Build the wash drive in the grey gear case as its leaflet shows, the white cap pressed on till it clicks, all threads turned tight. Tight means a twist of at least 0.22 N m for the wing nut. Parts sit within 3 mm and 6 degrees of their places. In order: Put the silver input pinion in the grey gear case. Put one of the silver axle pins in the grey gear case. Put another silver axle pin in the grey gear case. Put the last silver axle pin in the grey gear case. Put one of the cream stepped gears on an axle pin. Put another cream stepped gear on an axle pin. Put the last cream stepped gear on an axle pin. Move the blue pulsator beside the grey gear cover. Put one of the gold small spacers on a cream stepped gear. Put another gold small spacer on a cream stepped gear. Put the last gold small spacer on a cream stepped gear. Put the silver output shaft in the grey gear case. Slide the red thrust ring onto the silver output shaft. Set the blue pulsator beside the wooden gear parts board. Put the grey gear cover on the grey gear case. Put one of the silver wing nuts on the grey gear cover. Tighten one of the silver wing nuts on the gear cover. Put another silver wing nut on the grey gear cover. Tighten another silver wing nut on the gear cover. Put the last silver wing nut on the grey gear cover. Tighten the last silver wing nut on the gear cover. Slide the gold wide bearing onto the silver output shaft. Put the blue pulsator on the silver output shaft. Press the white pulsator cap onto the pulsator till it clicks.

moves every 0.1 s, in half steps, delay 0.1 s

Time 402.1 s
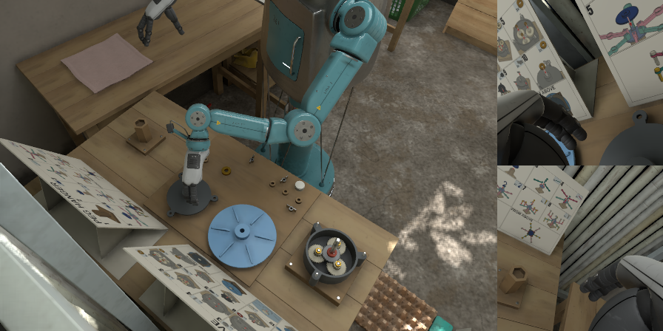C554 R433666491500600500412500453096t515488623i521606624m504606625e445606575 L458721385500600498506502600058t515490625i521417626m504417625e535682411

L472528521500498503500
L489520509
hold
hold
L500500500
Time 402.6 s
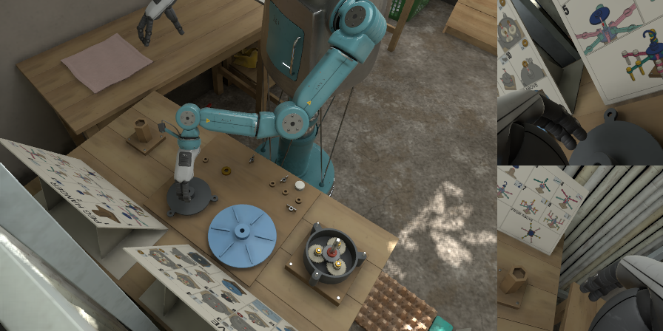C554 R433666491500600500412500453096t515488623i521606624m504606625e445606575 L453726390499600498505502600058t515490625i521417626m504417625e528681417

L500502500t500497500i500502500m501503500
L498516499t500495500i500505500m501505500
L500530497m500505500
L501532498t500496500i500505500m500505500
L502526501t500496500i500505500m500505500
L500514500t500496500i500506500m500505500
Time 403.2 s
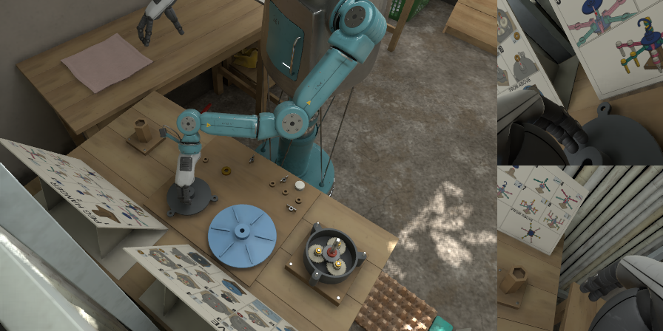C554 R433666491500600500412500453096t515488623i521606624m504606625e445606575 L453732389499600498505502600047t515485625i521423626m504423625e528682418

L500504500t500496500i500506500m500505500
Lt500496500i500506500m500505500
Lt500495500i500506500m500505500
Lt500495500i500506500m500505500
Lt500495500i500501500m500505500
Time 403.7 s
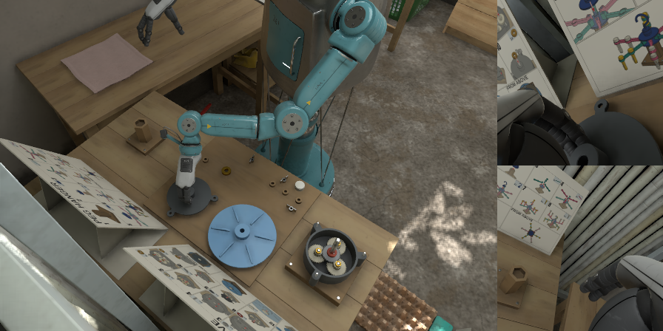C554 R433666491500600500412500453096t515488623i521606624m504606625e445606575 L453733389499600498505502600032t515479625i521431626m504431625e528683419

Lt500500499m500502500
Lt501489498i500508498m500502499
Lt502480495i500515496m500505498
Lt502479495
L501496498i499514496m500506498
L508482496t502480495i499515496
L519464490t502479495m500506498
L542452478
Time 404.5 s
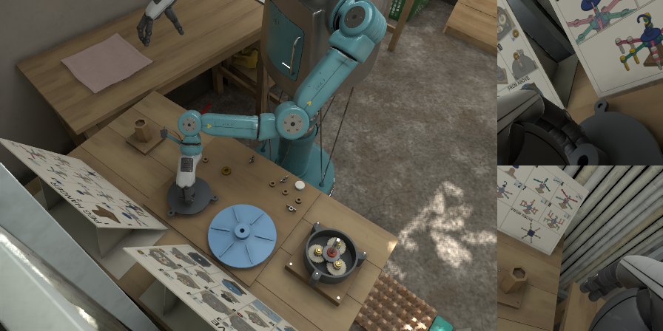C554 R432666491500600500412500453096t515488623i521606624m504606625e445606575 L454731389499600498505502600029t515477624i521433626m504433625e529683418

L565448466t502477494i499516495m500507498e558506449
L581450459t502475492i499518494m501508497e570504444
L587452455t502473492i499519494e576500449
L588456454e577496455
L590458455e577492458
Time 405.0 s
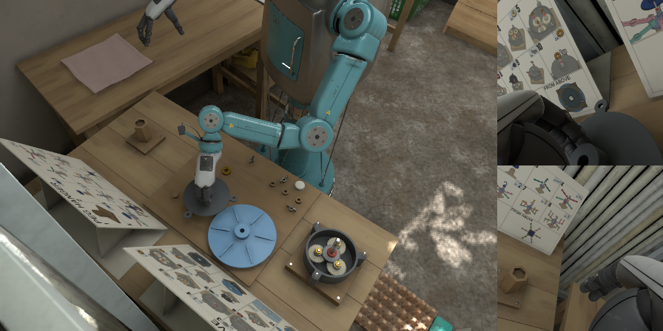C554 R433666491500600500412500452096t515488623i521606624m504606625e445606575 L471718380499600498505502600028t515477624i522433626m504433625e545684406

L591460453t503473492e580488460
L591462453e582482464
L591464453e585476467
L592466452
L592468452
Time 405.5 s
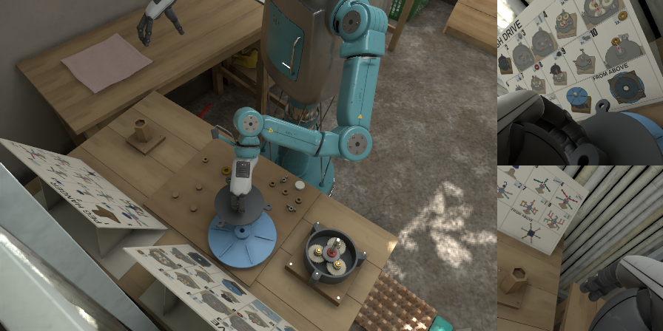C554 R433666491500600500412500452096t515488623i521606624m504606625e445606575 L495708367499600498505502600028t515477624i522433626m504433625e568680395

L594470453
L594470453
L594470453
L592472452
L592474452
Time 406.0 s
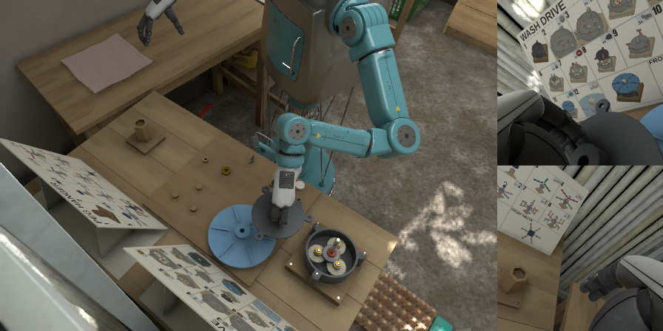C554 R433666491500600500412500452096t515488623i521606624m504606625e445606575 L521699354499600498505502600028t515477624i522433626m504433625e593670391

L592478452
L592480452498498499500t504473492
L588486454
L580494460
L558508471
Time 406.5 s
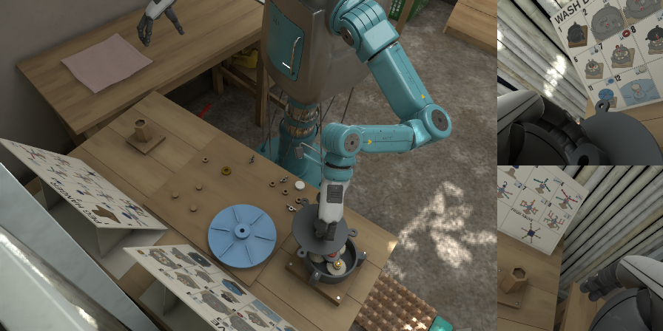C554 R433666491500600500412500452096t515488623i521606624m504606625e445606575 L545694342499600498505502600028t515477625i522433626m504434625e611666398

L535516483
L516512493
hold
L500500500
hold
